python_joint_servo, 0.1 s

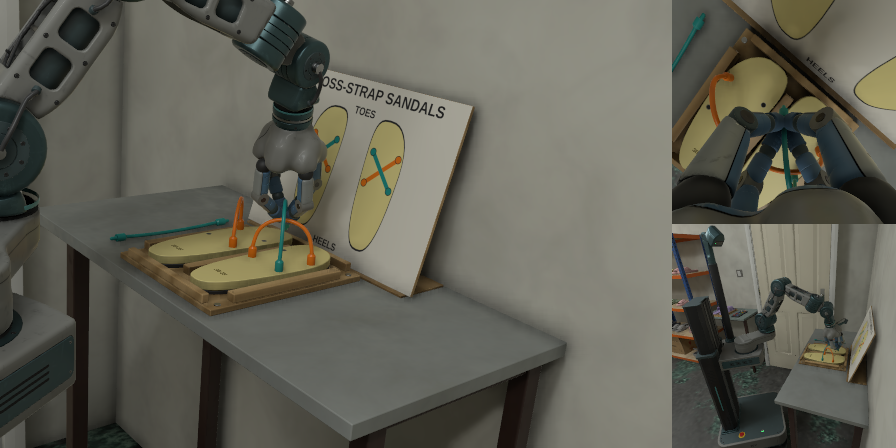R joints -21 64 27 94 -23 48 102, 609 -175 94, 29 9 -95, -56 -79 -25, 4, tips 0 -12 157, 12 0 158, 0 11 157, -11 0 156. Torso joints 529. Base. Camera -614 -606 490, 92 26 -30, 30 -95 10
arm.servo_j([-0.368, 1.120, 0.472, 1.644, -0.401, 0.830, 1.784])
arm.gripper.move(0.004)
arm.move_thumb(0.000, -0.012, 0.157)
arm.move_index(0.012, 0.000, 0.158)
arm.move_middle(0.000, 0.011, 0.157)
arm.move_ring(-0.011, 0.000, 0.156)
torso.move(0.529)
base.move(0.000, 0.000, 0.000)

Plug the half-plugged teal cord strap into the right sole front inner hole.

arm.servo_j([-0.355, 0.967, 0.540, 1.494, -0.155, 1.044, 1.771])
arm.gripper.move(0.000)
arm.move_thumb(0.000, -0.004, 0.153)
arm.move_index(0.000, 0.000, 0.152)
arm.move_middle(0.000, 0.003, 0.152)
arm.move_ring(-0.004, 0.000, 0.152)
